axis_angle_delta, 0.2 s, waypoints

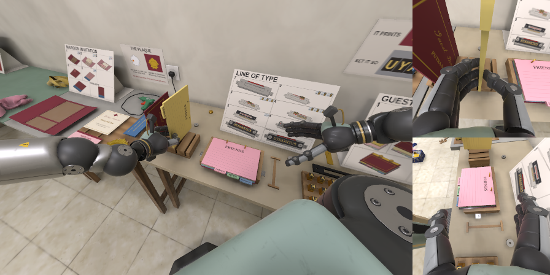R 283 -421 175, 58 54 -61, 68 -73 0, 126, tips 0 -75 145, 23 74 147, 0 74 147, -23 74 147. L 535 -90 136, 60 -65 -47, -73 -68 0, 0, tips 0 9 144, 23 -8 147, 0 -8 147, -23 -9 146. Base. Head -26 46. Camera 125 -37 533, 62 -30 -72, -44 -90 0

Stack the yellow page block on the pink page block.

right position: -0.1 0.0 0.0; rotation: -0.89 0.06 0.45 0.4
left position: -2.9 -2.5 2.7; rotation: -0.59 0.79 0.14 12.7; thumb: 0.0 -2.5 -1.5; index: 0.0 1.5 -0.7; middle: 0.0 1.4 -0.6; ring: 0.0 1.3 -0.6
base: 0.0 0.1 0.0
head: 0.1 0.0
